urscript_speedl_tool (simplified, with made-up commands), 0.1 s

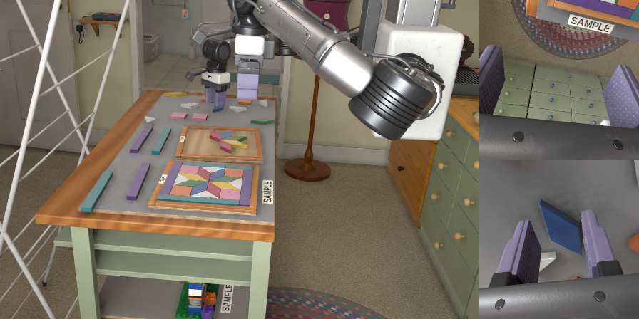R -62 513 1626, 0 100 0, -67 0 74, 41. L 28 263 943, 0 100 0, 2 0 100, 94. Base. Camera 1419, 2 41 91, 100 -5 0

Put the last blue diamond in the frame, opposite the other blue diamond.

right: speedl(in_tool([0.000, 0.000, 0.004, 0.00, 0.00, 0.00]), a=5)
right: rq_move(144)
left: speedl(in_tool([0.000, 0.000, 0.000, 0.00, 0.00, 0.00]), a=5)
left: rq_move(0)
set_base([0.000, 0.000, 0.00])
